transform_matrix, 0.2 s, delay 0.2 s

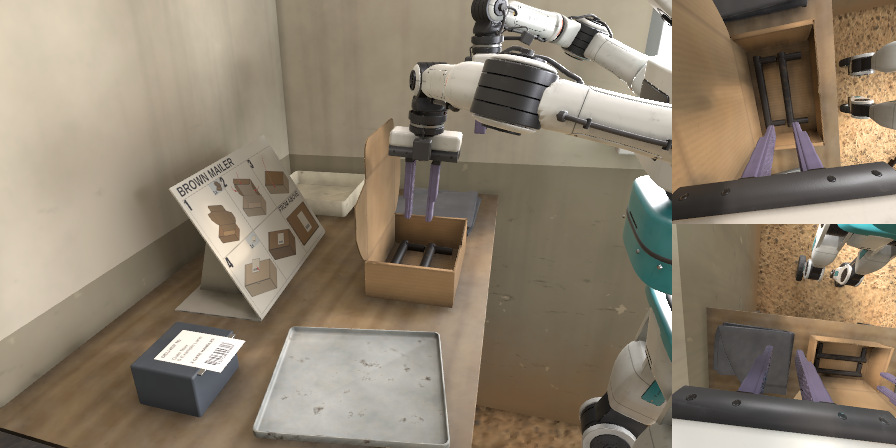R 430 -286 277, 0 0 -100, 0 100 0, 40. L 514 15 165, 7 -1 -100, -100 -3 -7, 30. Base. Camera 328 921 537, 34 -85 -39, -93 -36 -5
right matrix: -1.000 0.003 0.001 0.430 0.003 1.000 0.000 -0.286 -0.001 0.000 -1.000 0.277; gripper: 0.040
left matrix: 0.033 -0.997 0.068 0.514 -0.999 -0.034 -0.015 0.015 0.017 -0.068 -0.998 0.165; gripper: 0.030
base: 0.000 0.000 0.000

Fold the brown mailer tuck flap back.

right matrix: -0.919 0.392 0.034 0.467 0.393 0.919 0.025 -0.252 -0.021 0.036 -0.999 0.304
left matrix: 0.032 -0.999 0.022 0.527 -0.999 -0.033 -0.029 0.095 0.030 -0.021 -0.999 0.226
